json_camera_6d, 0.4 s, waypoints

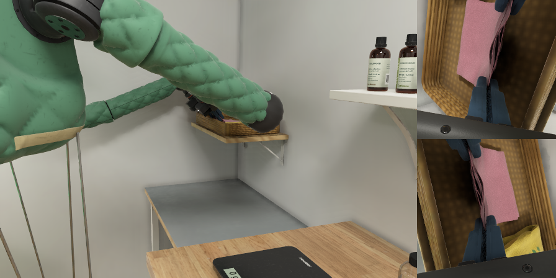R 50 -94 1599, 49 59 64, 70 -70 11, 3. L 19 -111 1694, 67 71 25, -70 70 -11, 3. Base. Camera 1360, 0 -98 -18
{"right": {"position": [0.050, -0.094, 1.599], "rotation": [-0.516, -0.400, 0.758, 0.704, -0.702, 0.110], "gripper": 0.003}, "left": {"position": [0.019, -0.111, 1.694], "rotation": [0.251, 0.099, -0.963, -0.703, 0.702, -0.111], "gripper": 0.003}, "base": [0.000, 0.000, 0.000]}

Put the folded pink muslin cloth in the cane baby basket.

{"right": {"position": [0.045, -0.098, 1.596], "rotation": [-0.520, -0.394, 0.758, 0.694, -0.712, 0.106], "gripper": 0.000}, "left": {"position": [0.013, -0.116, 1.692], "rotation": [0.250, 0.102, -0.963, -0.695, 0.711, -0.105], "gripper": 0.001}, "base": [0.000, 0.000, 0.000]}
